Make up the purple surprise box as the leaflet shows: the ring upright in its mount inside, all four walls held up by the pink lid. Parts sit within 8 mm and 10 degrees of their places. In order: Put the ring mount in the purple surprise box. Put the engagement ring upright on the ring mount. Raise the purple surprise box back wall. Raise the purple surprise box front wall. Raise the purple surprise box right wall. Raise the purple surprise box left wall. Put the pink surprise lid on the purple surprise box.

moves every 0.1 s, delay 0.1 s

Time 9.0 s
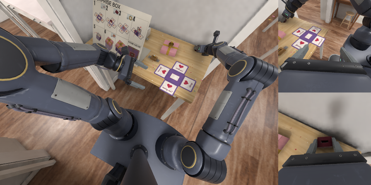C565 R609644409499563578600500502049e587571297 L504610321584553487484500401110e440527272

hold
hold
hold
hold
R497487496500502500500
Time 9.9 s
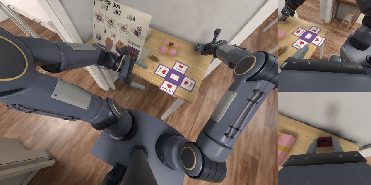C565 R603637402505563578600500494049e583561293 L504610320584553487484500401110e440527272

R465499457500511500500
R466499457499511500500e477472481
R467500458499510500500e472476484
R466500457500510500500e470478485
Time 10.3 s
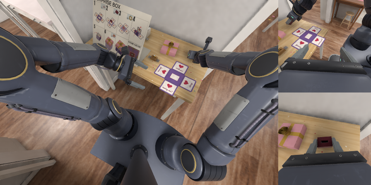C565 R588637384517563576598500478049e576547284 L504610321584553486484500401110e440527272

R467499458500510500500e470481486
R466499458499511500500e470483485
R466499458499511500500e471486486
R466499457500511500500e472488486
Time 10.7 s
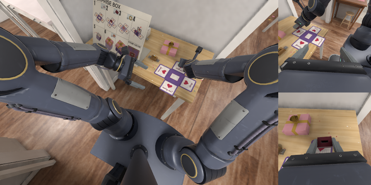C565 R574636366528563572593500463049e565539276 L504610321584553486484500401110e440527273

R466499457500511500500
R470500462500510499500
R474500467499508499500
R480500475499506500500
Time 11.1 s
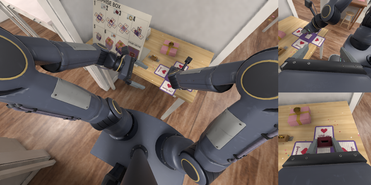C565 R561636351538562568587500451049e554534270 L504610321584553486484500401110e440527273

R488499485500504500500
R494500492
hold
hold
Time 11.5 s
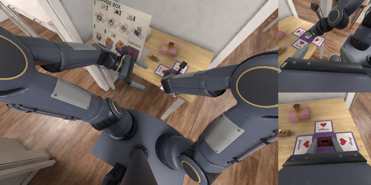C565 R555636343543563565584499446049e550533268 L504610321584553487484500401110e440527273

hold
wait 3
R501508504
R503517509
R503517508
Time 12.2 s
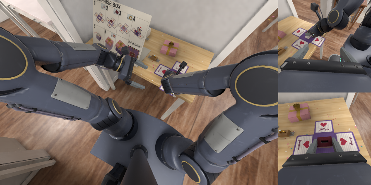C565 R555636344543563565584500446049e549534270 L504610321584553487484500401110e440527273

R502512503500500501523
R500506500
hold
hold
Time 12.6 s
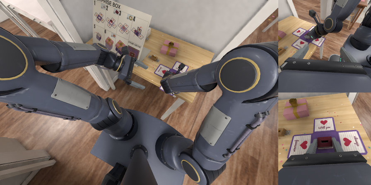C565 R556643346542563565584500446057e548537276 L504610321584553487484500401110e440527273

hold
hold
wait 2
R499490500500495500463
R497482503500490500500
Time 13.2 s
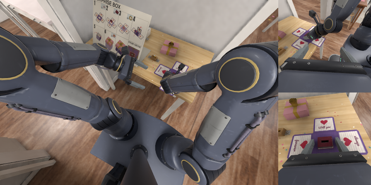C565 R556643346542563565584500446072e548537276 L504610321584553487484500401110e440527273

R494484507500485500500 L500499498
R491490512500482500500
R488493516500481500500
R488495517500481500500
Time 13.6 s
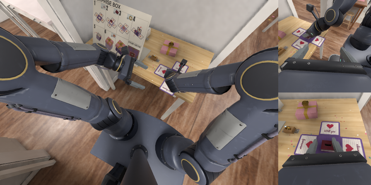C565 R553638350528563572593500464043e554534270 L504610321584552487484500401110e440527273

R487496516500481500500
R487495515500481500500
R488495515500481500500
R488496515500481500500
